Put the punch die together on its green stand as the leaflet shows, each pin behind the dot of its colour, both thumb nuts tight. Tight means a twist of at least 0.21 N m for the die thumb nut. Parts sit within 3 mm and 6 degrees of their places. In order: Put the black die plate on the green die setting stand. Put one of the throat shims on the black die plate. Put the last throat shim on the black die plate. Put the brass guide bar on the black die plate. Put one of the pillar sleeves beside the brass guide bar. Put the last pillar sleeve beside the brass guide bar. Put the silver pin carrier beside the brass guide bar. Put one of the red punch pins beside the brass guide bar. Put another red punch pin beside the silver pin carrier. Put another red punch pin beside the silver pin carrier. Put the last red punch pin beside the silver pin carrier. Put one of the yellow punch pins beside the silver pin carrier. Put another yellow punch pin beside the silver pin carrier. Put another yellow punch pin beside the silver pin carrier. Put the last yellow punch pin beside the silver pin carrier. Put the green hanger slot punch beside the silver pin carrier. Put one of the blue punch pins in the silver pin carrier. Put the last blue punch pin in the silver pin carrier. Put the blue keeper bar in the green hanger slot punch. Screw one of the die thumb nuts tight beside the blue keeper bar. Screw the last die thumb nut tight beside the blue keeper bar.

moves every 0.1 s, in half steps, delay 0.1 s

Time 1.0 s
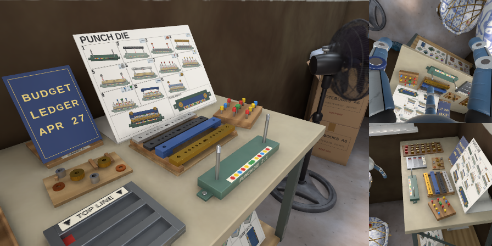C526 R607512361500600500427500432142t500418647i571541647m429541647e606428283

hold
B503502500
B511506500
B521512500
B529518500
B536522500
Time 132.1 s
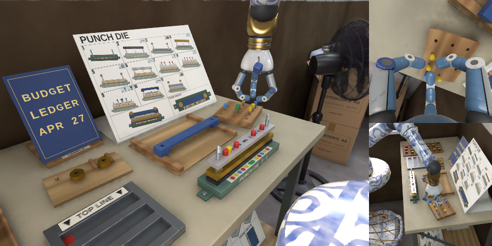C526 R550564418500600499429500571022t500481633i516509632m484510633e538462346

R510518527
R505510514
hold
R500498500
hold
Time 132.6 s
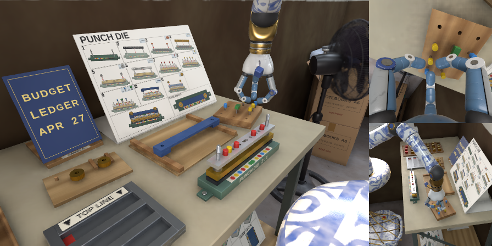C526 R552567423500600500429499571022t500481633i516509632m484510633e541468351

hold
hold
R500512500t500505500i496498500m504497500
R500524503
R500520503t500505500i496498500m504497500
R500506500t500504500i496498500m505497500
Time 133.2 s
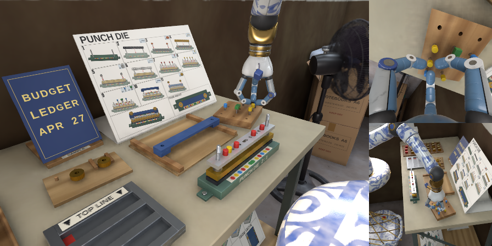C526 R552570423500600501429499571016t500485633i514508633m486508633e541469352

Rt500504500i496498500m505498500
Rt500504500i496498500m505498500
Rt500504500i496497500m505497500
Rt500501499i498499498m502499498
Rt500502498i495497496m504497496
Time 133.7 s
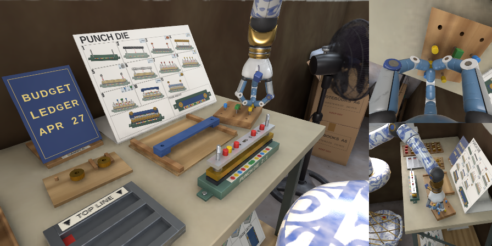C526 R552570423500600501429499571006t500490633i510506633m491505634e541469352

R500502500t500503497m505497495
R500492500
R500480500i495497496
R500460500
R500442500e496480485
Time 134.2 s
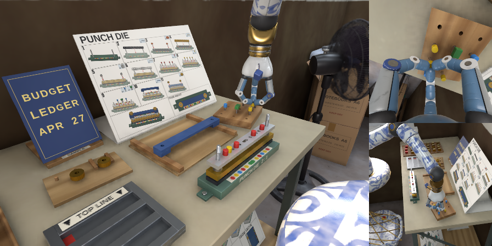C526 R552568423500600501429499571005t500489633i510506633m492505633e541468351

R500420500
R498408496
R492410474
R481422448
R468444422
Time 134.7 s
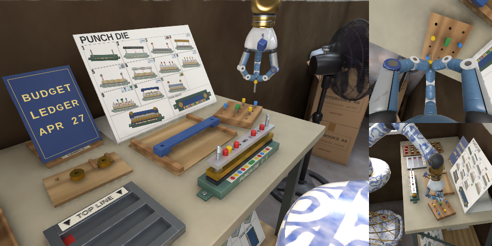C526 R551548421499600501429499571005t500489633i510506633m492505633e541459344

R462466407
R461480399
R459488395e493450415
R459494395
R458500396
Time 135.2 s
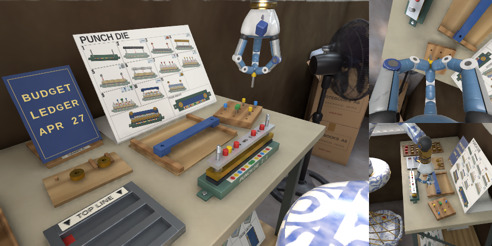C526 R542538397499600502429498571005t500489633i510505632m492505633e540442322

R459506395
R460512396
R461520399
R461530401
R468540419
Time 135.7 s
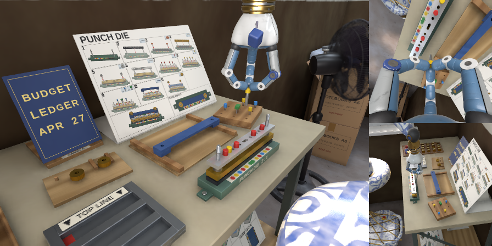C526 R532541370499600502430499571005t500489633i510505632m492505633e546432303

R477544440
R487540468
R495532486
R500518497
hold
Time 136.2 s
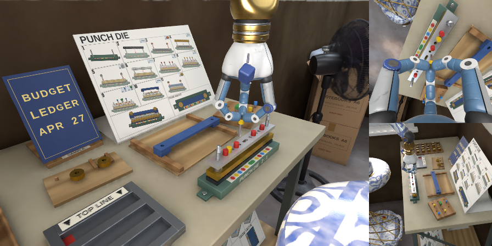C526 R526551356500600501430499571005t500489633i510505632m492505633e546432300

hold
R500500500
hold
R503504500
R504508501498500499500
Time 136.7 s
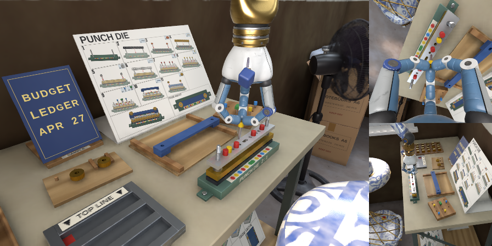C526 R526552356500600501430499571005t500489633i510505632m492505633e545432300

R503510500
R500510500
R500508500
R500508500
R500508500
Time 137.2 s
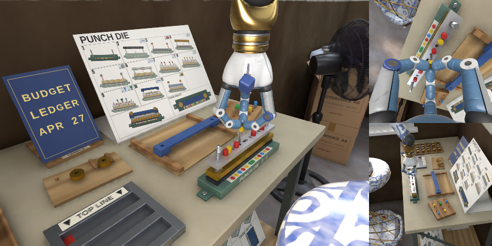C526 R527555356500600500430500571005t500489633i510505632m492505633e543433301

R500506500t500504497i495498497
R500506500
R500510500
R500512500
R498510499
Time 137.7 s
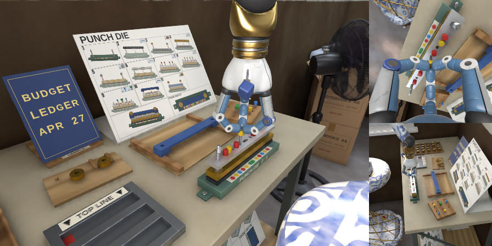C526 R527557356500600500430500571005t500490632i510506632m491505633e541434303

R500510500
R500510500
R500512500
R500512500
R500512500
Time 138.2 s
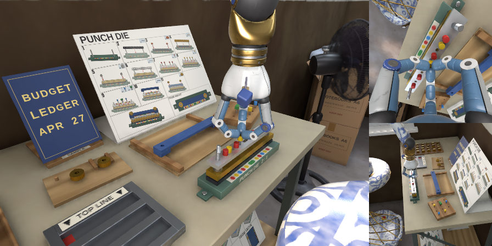C526 R527560356500600500430500571005t500490632i510506632m491505633e539435304

R500510500
R500506500
hold
hold
R500498500502500501500t500503497i496498497m504497497
Rt500501499i499499499m501499499
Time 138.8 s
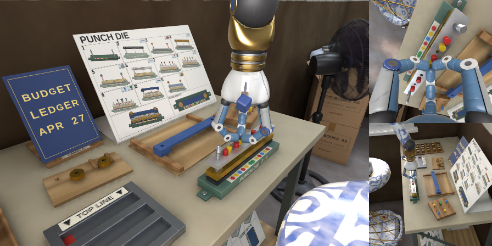C526 R527562356500600500430500571005t500490632i510506632m491505633e538436306

Rt500499500i501500500m499500500
R500498500t500499500i501501500m499501500
R500488503t500498500i502501500m498501500
R504476508t500494500i505503500m494504500
R511474528t500493500i506503500m493504500e503498500
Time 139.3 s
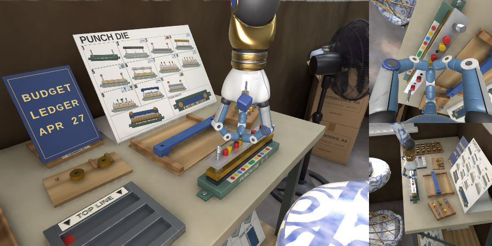C526 R527561356500600501430499571008t500488632i511506632m491505633e539436305

R519480554
R528488580
R534494595
R538500603
R540504604
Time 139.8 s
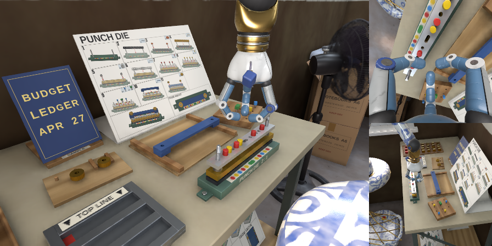C526 R532556372500600500429500571022t500481632i516509632m484509633e538438312

R538510603
R539514601
R536518602e498554573
R534522598
R531528585
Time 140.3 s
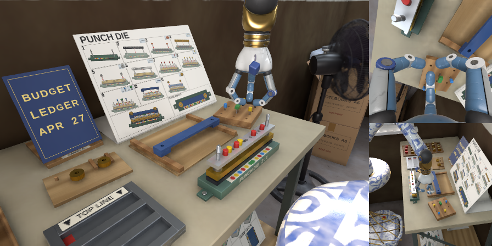C526 R542559400500600500429500571022t500481632i517509632m484509633e536451333

R526530569
R517528545
R510524527
R503514512
hold
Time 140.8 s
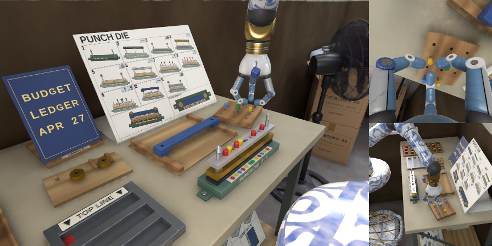C526 R548566416500600500429500571022t500481632i517509632m484509633e539463346

hold
hold
hold
R500512500t500503500i498499500m503499500
R500524500t500505500i496498500m504497500
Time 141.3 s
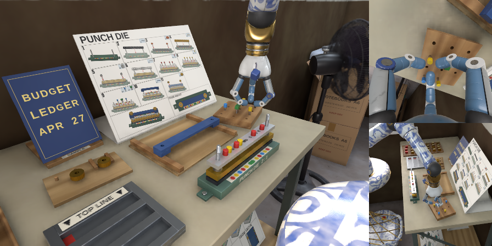C526 R548567417500600501429499571022t500481632i517509632m484509633e539463346

R500518500t500505500i496498500m504497500
R501506498t500504500i496498500m504497500
Rt500504500i496498500m505498500
R500500500t500504500i496498500m505498500
Rt500504500i496498500m505498500
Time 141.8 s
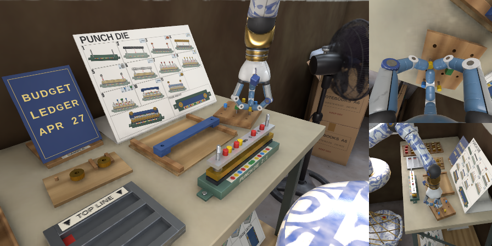C526 R548570416500600501429499571010t500488632i512507633m489506633e539465348

Rt500499500i499500499m501499499
Rt500501498i497498497m503498497
R500500500t500502498i495497496m505497496
R500492500t500503498i496498497m504498497
R500478500i496497497
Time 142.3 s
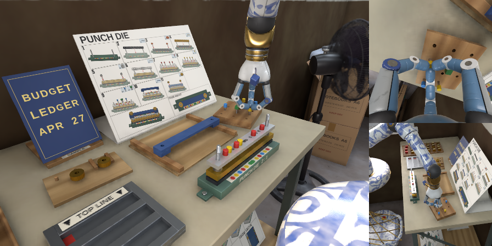C526 R548570416500600501429499571006t500489632i510506632m491505632e539465347

R500460497t500504498i495497497m504498497
R497442490
R493430472
R487422453e493446442
R480426433
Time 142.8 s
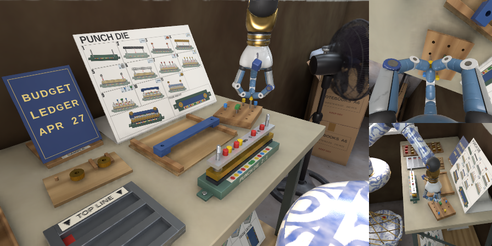C526 R547558414500600501429499571006t500489632i510506632m492505632e539457342

R475434417
R475446407
R472458400
R470470396
R470480396
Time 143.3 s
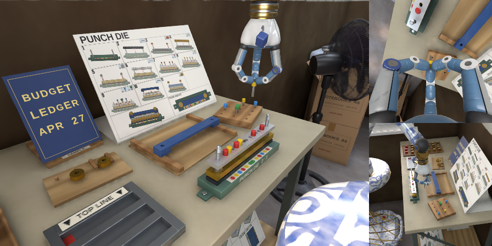C526 R541542392499600502429498571005t500489633i510506632m492505632e541440319

R472496394
R474514398
R479538424
R486552455
R493550480
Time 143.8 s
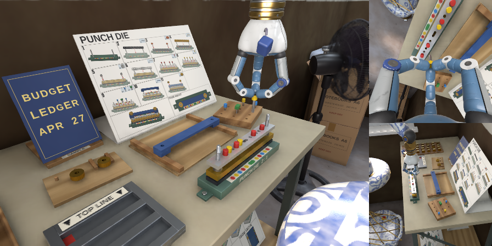C526 R535544366499600502430499571005t500489632i510506632m492505632e550432302

R499536492
R501518498
Rt500504497i496496497m504497497
hold
hold
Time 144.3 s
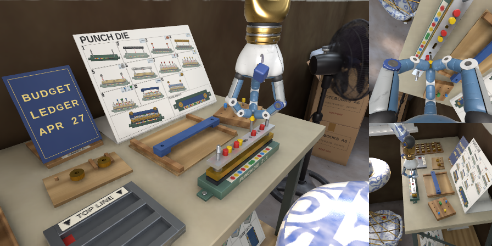C526 R534552363500600501430499571005t500489633i510506632m492505632e546433305

R500502500
R500506500
R500510500
R500512500
R501510498
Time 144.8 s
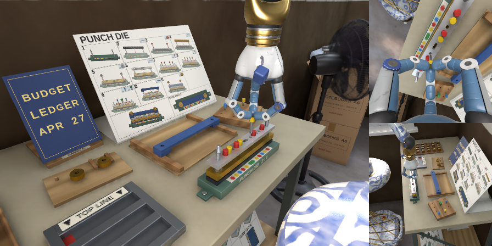C526 R534553363500600501430499571005t500489633i510506632m492505632e545434305

R501508498
R500506500
R499506502e488504503
R502508501
R500510500
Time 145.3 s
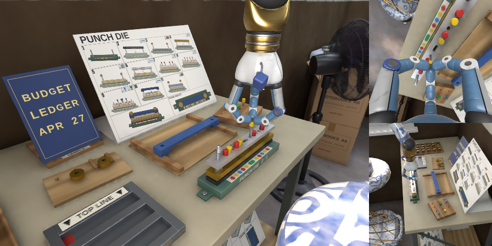C526 R534555363500600500430499571005t500489633i510506632m492505632e543435306

R500510500
R500510500
R502510501
R502510501t500504496m503497498
R500512500
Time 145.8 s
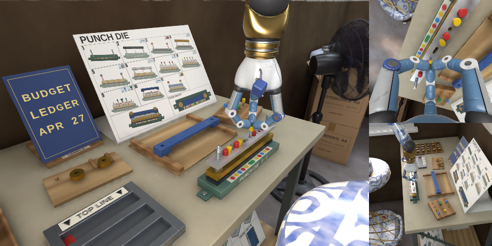C526 R534558363500600500430499571005t500489632i510505632m492505632e541436308

R498512499
R500510500
R500510500
R501508498
hold
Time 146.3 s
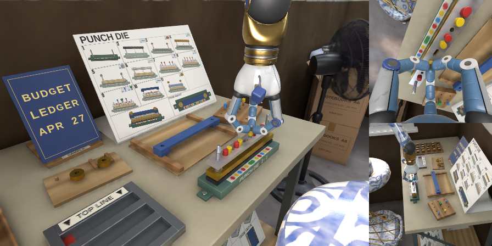C526 R534562364500600501429499571005t500489632i510505632m491505633e540437310

R500500500
hold
hold
Rt500502499i498498499m502499499
Rt500499500i501500500m499500500
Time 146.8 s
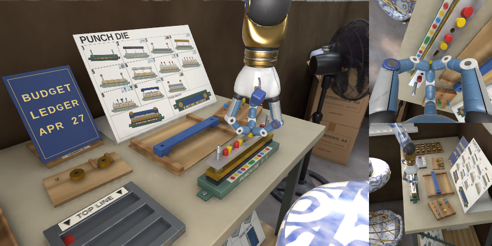C526 R534562363500600501430499571005t500489632i510505632m491505633e539437310

R500500500502500501500i501501500
Rt500498500i502501500m498501500
R502490501t500497500i503502500m497502500
R500480503t500496500i503502500m496502500
R504476518t500494500i505503500m494504500
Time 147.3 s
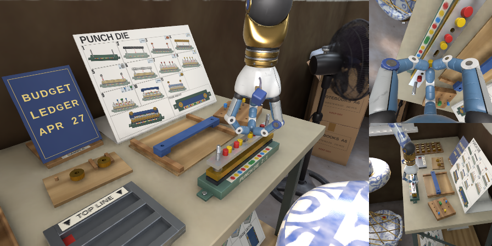C526 R534561364499600501430498571009t500487632i512506633m490505633e540437310

R509478544t500495501
R514484572i503502500
R516492589
R519498599
R521502603500500500500
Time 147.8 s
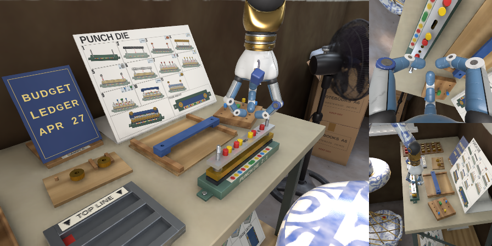C526 R536556377499600501430499571022t500481633i516509633m484509633e539439316

R521508603
R522510604
R521512603e495558571
R519514602
R519518602
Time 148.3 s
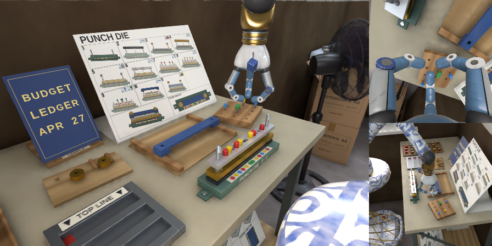C526 R542558405499600500429500571022t500481633i517509633m484509633e537453336

R521522603
R518522593
R516524579503500500500
R511524558
R506520539
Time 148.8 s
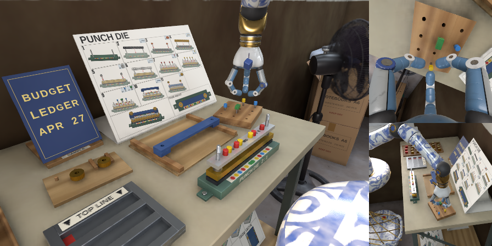C526 R546564430500600499429500571022t500481633i517509633m484509633e541472354

R503512522
hold
hold
R498500499500500500500
hold
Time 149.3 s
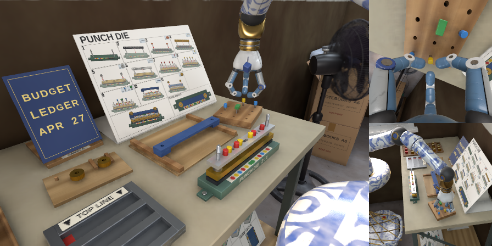C526 R548567435500600500429500571022t500481633i517509633m484509633e544478358

R500504500t500504500i497499500m503498500
R500514500t500506500i496498500m505498500
R498524499i496498500m505498500
Rt500504500i496497500m505498500
R500504500t500504500i496497500m505497500
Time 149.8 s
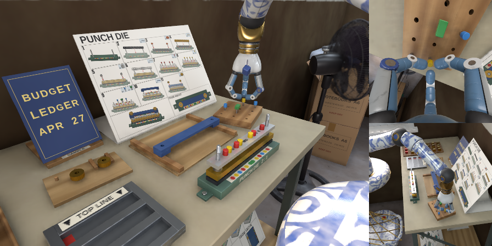C526 R547570435500600500429500571014t500486633i513508633m487508633e543480358

Rt500504500i496497500m504497500
R501500498t500505500i495498500m505497500
Rt500501499i498499499m502499499
R500502500t500502497i496498496m504497496
Rt500502497i495497495m505497495
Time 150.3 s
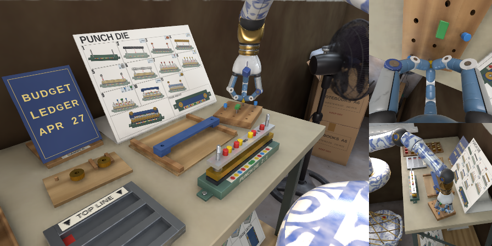C526 R547570435500600500429500571006t500490633i510506634m491505634e543480358

R500500500
R500490500t500503498
R500478500t500504498
R500458500
R500440500
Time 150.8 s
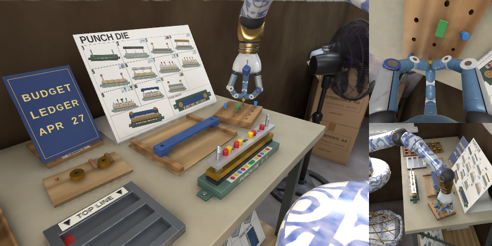C526 R547568435500600500429500571005t500489632i510505632m492505633e544479358

R500420497
R498410486
R494422451e483432452
R492442417
R488458399
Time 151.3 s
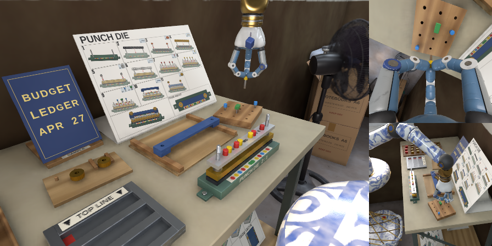C526 R547549431500600501429499571005t500489633i510505632m492505633e543467351

R489468394
R488478389
R488484389
R486492388
R486500388
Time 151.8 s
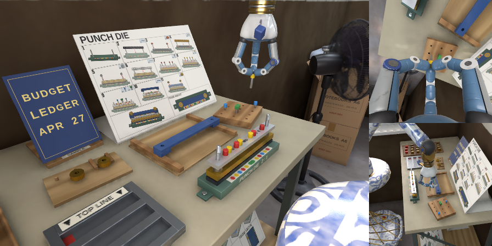C526 R544541403499600502429498571005t500490633i510505632m492505633e541445327

R487512390
R489524397
R492538414
R492544437e497494480
R495540464
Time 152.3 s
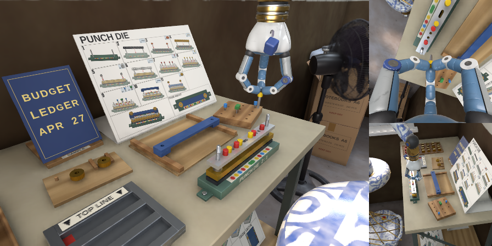C526 R541545375500600501430499571005t500490633i510505632m492505633e547434309

R499530482
R500516493
hold
R500500500
hold
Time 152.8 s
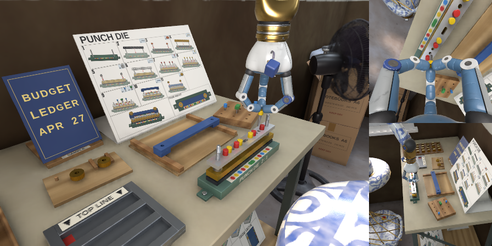C526 R541552370500600500430500571005t500490633i510505632m492505633e545435309

hold
R503504500498500499500
R504508501498500496500
R502510501
R500510500
R501510498
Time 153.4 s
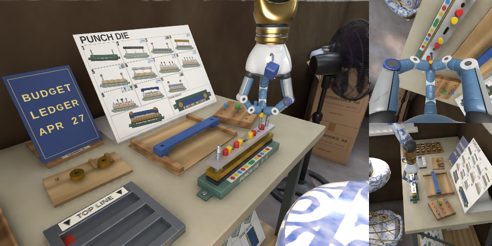C526 R541553370502600499430502571005t500490633i510505632m492505633e544436311

R500508500
R500506500
R500506500
R500508500
R499510502
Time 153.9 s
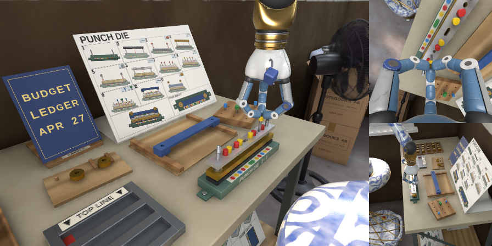C526 R541556370502600499430502571005t500490633i510505632m492505633e543436312

R500512500
R498510499
R498510499
R500510500
R502512501
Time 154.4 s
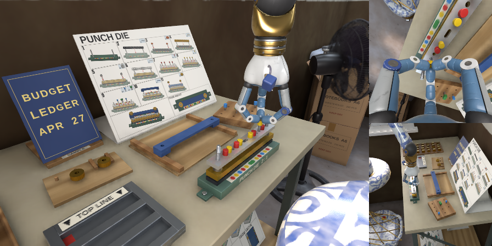C526 R541559370502600499430502571005t500490633i510505632m492505633e541438314

R500512500t500504497i496496497
R500510500
R500510500
hold
hold
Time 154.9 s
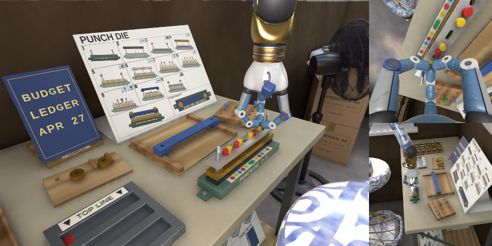C526 R541562370502600499430502571005t500490633i510505632m492505633e540439316

hold
R500500500502500501500t500502498i498498498m502499498
Rt500500499i499500500m501500500
Rt500499500i501501500m499501500
R500496500t500498500i502501500m498501500
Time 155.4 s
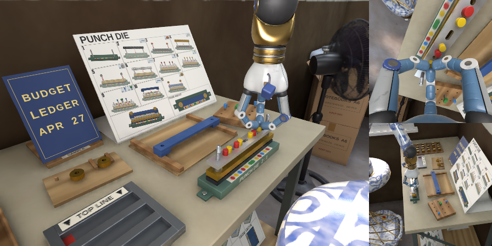C526 R541562370501600500430501571006t500489632i510505633m492505633e540439316

R500486500500502500500t500497501i503501500m497501500
R501476506500508500500t500493500i506504500m493504500
R500474527499522502500t500491500i507505500m491505500
R498478553499536502500
R496490579500554500500i503502500
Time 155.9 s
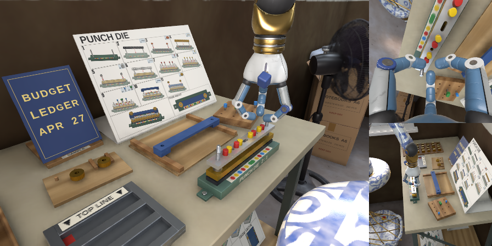C526 R541557374500600500438501578022t500481633i516509632m484509632e541438315

R496502596500570500500
R498512603502578501500e452564564
R498518606503582500500e454572568
R495522604503582500500e466576569
R497528598502578501500e479578569
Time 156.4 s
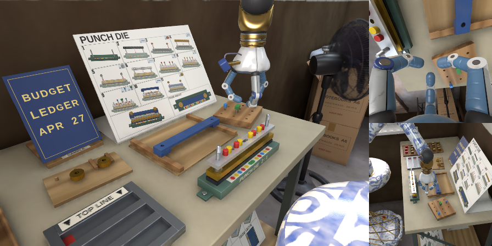C526 R539559400501600499501501600027t500478633i518511632m481511633e530452330

R498530586503566502500
R499528572504552501500
R499524552504536501500
R499520532502520501500
R499510514502510501500
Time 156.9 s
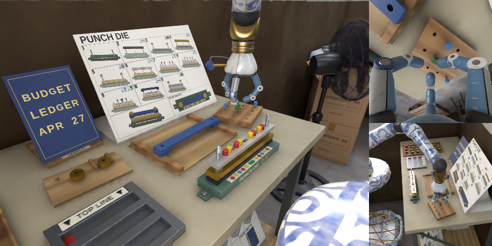C526 R539566419500600499548501588027t500478633i518511632m481511633e527470345

R501504506
hold
hold
R502512501t500503500i498499500m502498500
R503524502t500509500i493496500m507496500
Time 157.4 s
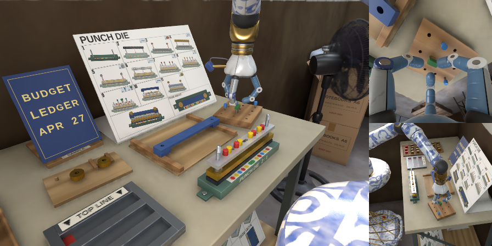C526 R539567420499600500550500587027t500479633i518511632m481511633e528472346

R503520502t500501500i499499500m501499500
Rt500502499i496498498m504498498
Rt500503500i497498500m503498500
Rt500504500m504498500
Rt500504500i497498501m503498501
